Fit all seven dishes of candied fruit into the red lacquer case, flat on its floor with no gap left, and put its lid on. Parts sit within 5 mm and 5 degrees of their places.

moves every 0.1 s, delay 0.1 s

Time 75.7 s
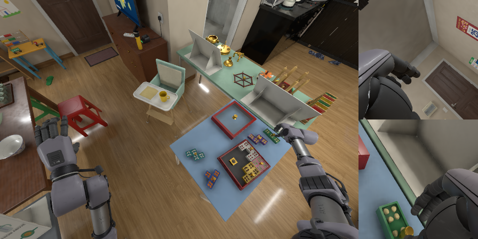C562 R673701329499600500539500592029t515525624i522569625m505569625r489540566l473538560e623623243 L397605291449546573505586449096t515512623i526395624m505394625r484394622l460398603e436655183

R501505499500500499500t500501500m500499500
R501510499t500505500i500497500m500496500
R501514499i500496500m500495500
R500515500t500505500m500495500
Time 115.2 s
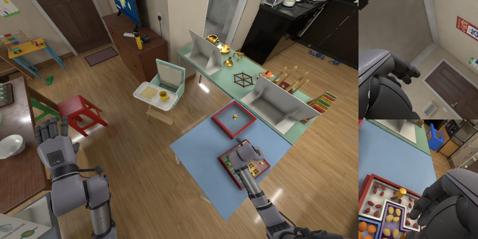C562 R610693294504600498597496523023t515527624i522565625m505565625r488542559l472539553e595649210 L397605291449546573505586449096t515512623i526395624m505394625r484394622l460398603e436655183

R497497562501495501500t500495500i501507500m500506500r500499505
R498499563501494501500r500500504l500500503
R498500564501494501500l500500502
R498500565501494501500
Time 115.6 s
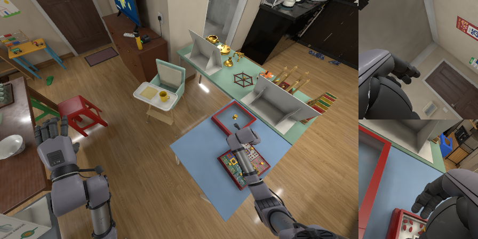C561 R608692322502600499596498530038t515520624i523573625m505573625r489540565l473538558e586650236 L396606295450546573505586449096t515512623i526395624m505394625r484394622l460398603e434655186

R498500564501495501500
R498500565501495501500
R498501564501494501500
R498501559501494500500
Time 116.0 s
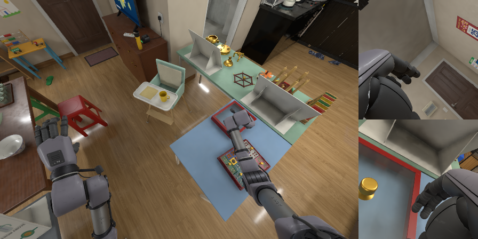C562 R608692347500600499593500537038t515520624i523574625m505573625r489540566l473538559e578642259 L397605291449546573505586449096t515512623i526395624m505394625r484394622l460398603e436655183

R499503544501496500500
R498504529501498500500
R499504513501499500500
hold
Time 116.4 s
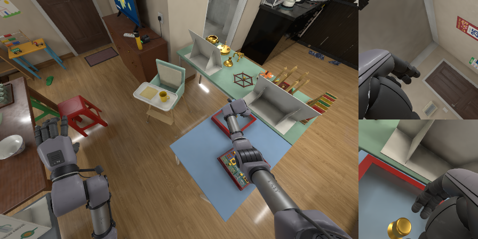C561 R608693365500600499591501541038t515520624i523574625m505573625r489540566l473538559e571633275 L396606295450546573505586449096t515512623i526395624m505394625r484394622l460398603e434655186

hold
hold
R500505500t500501500i500499500m500498500
R501511500t500505500i500496500m500495500
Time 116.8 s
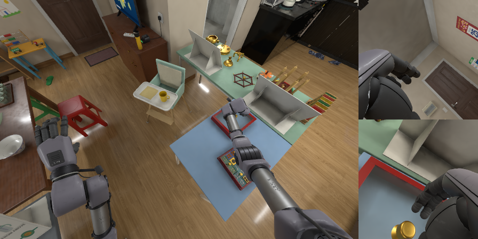C562 R608693364500600500591500542038t515520624i523574625m505573625r489540566l473538559e573633273 L397605291449546573505586449096t515512623i526395624m505394625r484394622l460398603e436655183

R500514500
R500514500i500496500m500495500
R500509500t500503500i500496500m500495500
R500504499t500503500i500496500m500495500
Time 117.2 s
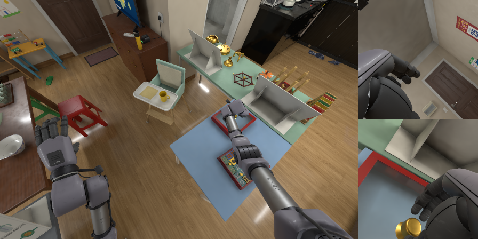C562 R608699364500600500591500542029t515525624i522569625m505568625r489540566l473538559e571632275 L397605291449546573505586449096t515512623i526395624m505394625r484394622l460398603e436655183

Rt500503500i500496500m500495500
Rt500503500i500496500m500495500
Rt500501500i500496500m500500499
Rt500499500i500501500m500499499
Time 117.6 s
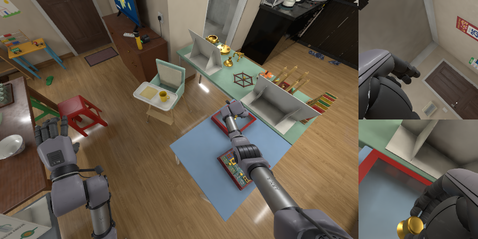C562 R608699364500600500591500542023t515527624i522565625m505564625r489540566l473538559e571632274 L397605291449546573505586449096t515512623i526395624m505394625r484394622l460398603e436655183

Rt501508498i500498499m500495498r500500499l500500499
Rt502516496i500494498m500491497r500500497l500500497
Rt501515496
Ri499493498r500500497
R500499501r500500497l500500498
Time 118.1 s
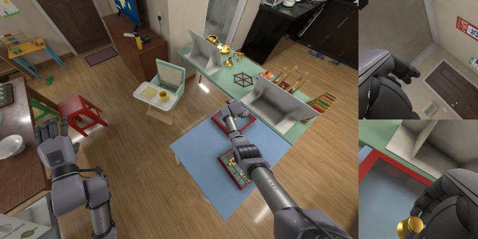C562 R608699364500600500591500542020t515529624i522564625m505563625r489540563l473538556e571632274 L397605291449546573505586449096t515512623i526395624m505394625r484394622l460398603e436655183

R499491501l500500498
R500480500r500500497l500500498
R501467494t501514496m500492497r500501497l500501498
R501459486t502517495i499492498m500491496l500501498
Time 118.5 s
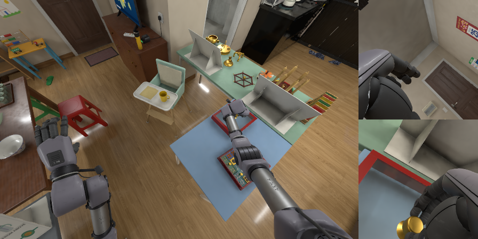C562 R608692363500600500591500542020t515529624i522564625m505563625r489540559l473538554e574635271 L397605291449546573505586449096t515512623i526395624m505394625r484394622l460398603e436655183

R501465471500501499500t502519495i499491498m500490496r500501498l500501498
R501478459t502520494m500489496r500501498l500501498
R500490450500501500500t502519494
R501495448500502500500i499490497m500489495r500501499l500501499
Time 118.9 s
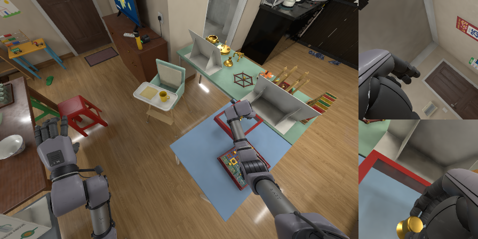C562 R608682347501600501591499541019t515529624i522564625m505562625r488542556l472539552e582644255 L397605291450546573505586449096t515512623i526395624m505394625r484394622l460398603e436655182

R501498448
R501499448499502500500
R501500448499502500500
R501499447500502500500
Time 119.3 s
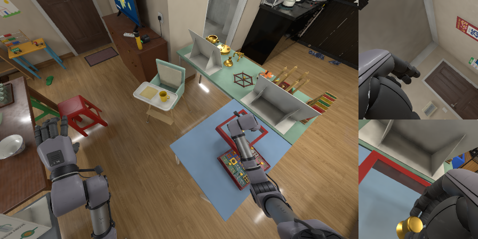C562 R608682325501600501592498539019t515529624i522564625m505562625r488542556l472540551e591649234 L397605291450546573505586449096t515512623i526395624m505394625r484394622l460398603e436654183

R501499448500502500500
R501499449
R501499448499502499500
R501500447
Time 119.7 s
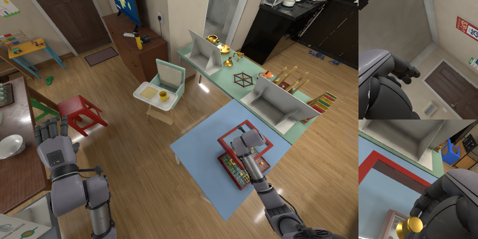C562 R608682303502600501593498536019t515529624i522564625m505562625r488542556l472540551e600647214 L397605291450546573505586449096t515512623i526395624m505394625r484394622l460398603e436654183

R501505448500502500500
R501510454
R501514465500501500500
R500514478
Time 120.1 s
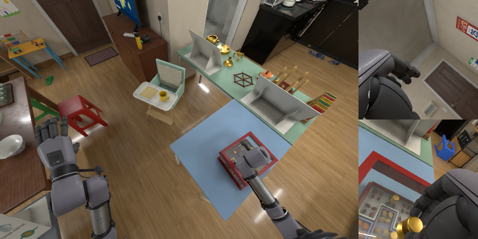C562 R608686284502600501594497535019t515529624i522564625m505562625r488542556l472540551e605641195 L397605291450546573505586449096t515512623i526395624m505394625r484394622l460398603e436654183

R500509490
R500502497499501500500
hold
hold
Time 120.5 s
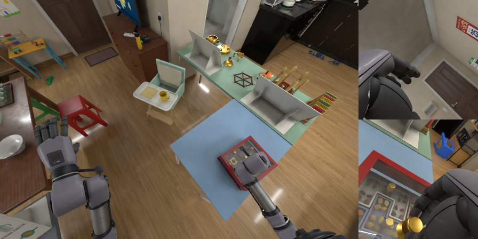C562 R608688281502600501594497534019t515529624i522564625m505562625r488542556l472540551e603641192 L397605291449546573505586449096t515512623i526395624m505394625r484394622l460398603e436655183

hold
R501501500
R501502500501499500500
R500502500
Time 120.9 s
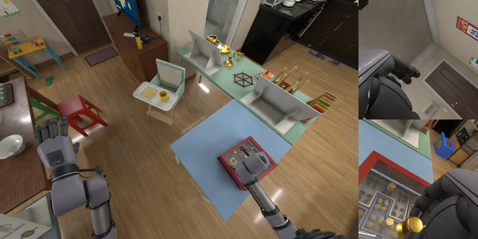C562 R608689281502600501594497534019t515529624i522564625m505562625r488542556l472540551e603641192 L397605291449546573505586449096t515512623i526395624m505394625r484394622l460398603e436655183

R500502500
R500503500
R500504500
R500504500
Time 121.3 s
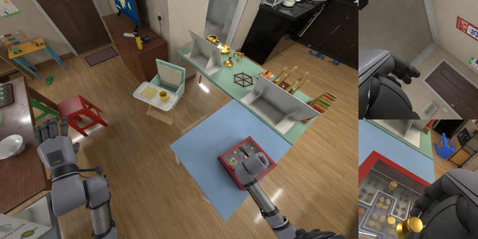C562 R608691281502600501594497534019t515529624i522564625m505562625r488542556l472540551e602642191 L397605291449546573505586449096t515512623i526395624m505394625r484394622l460398603e436655183

R500504500
R500504500
R501505500
R501505500
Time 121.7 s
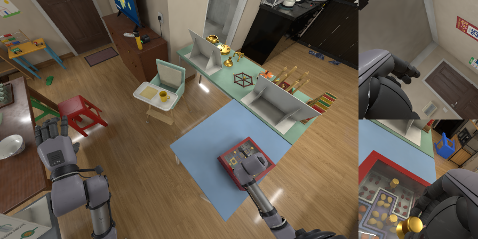C562 R608693281502600501594497535019t515529624i522564625m505562625r488542556l472540551e601642191 L397605291449546573505586449096t515512623i526395624m505394625r484394622l460398603e436655183

R500504501
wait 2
R500502500t500514496i500493498m500492497
Rt500505499i500498499m500497499
Rt501500500i500501500m500501500
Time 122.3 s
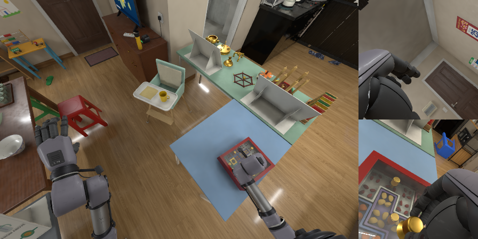C562 R608694281502600502594497534021t515528624i522565625m505563625r488542556l472540551e600642191 L397605291449546573505586449096t515512623i526395624m505394625r484394622l460398603e436655183

R500499500t500499500
R500493500i500501500m500501500
R500486500t500499500i500501500m500501500
R500476500t500497500i500503500m500503500
R501469498t500494500i501506500m500508500r500499503l500499503
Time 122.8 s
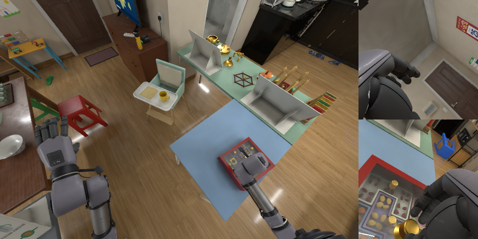C562 R608689281502600502594497535024t515526624i522567625m505565625r488542556l472540551e604641192 L397605291449546573505586449096t515512623i526395624m505394625r484394622l460398603e436655183

R503468488t500491500i501509500m500511500r500499505l500499504
R505471480t500491500i501509500m500511500r500499505l500499505
R504480483t500494500r500499506l500499505
R502489493r500499505
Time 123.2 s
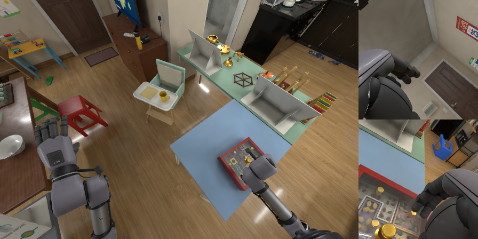C562 R610677275503600502594497535045t515517624i523577625m505577626r489541562l473538557e618629190 L397605291450546573505586449096t515512623i526395624m505394625r484394622l460398603e436655182

R499496500r500499504l500499503
hold
R500500500
hold
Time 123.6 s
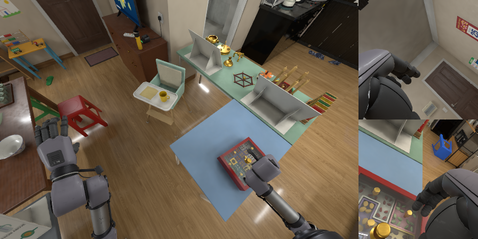C562 R609676275502600501594497534047t515516624i523577625m505578626r489540566l473537559e619628191 L397605291449546573505586449096t515512623i526395624m505394625r484394622l460398603e436655183

hold
hold
hold
hold
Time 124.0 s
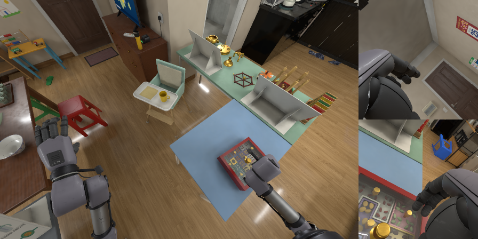C562 R609676275502600501594497535047t515516624i523577625m505578626r489540566l473537559e619628191 L397605291449546573505586449096t515512623i526395624m505394625r484394622l460398603e436655183

hold
hold
hold
hold
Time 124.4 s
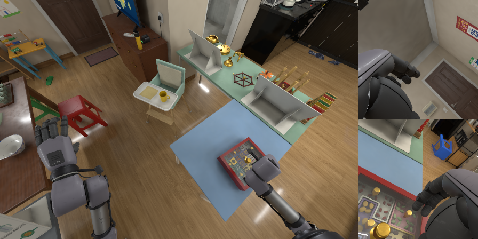C562 R609676275502600501594497535047t515516624i523577625m505578626r489540566l473537559e619628191 L397605291449546573505586449096t515512623i526395624m505394625r484394622l460398603e436655183

done
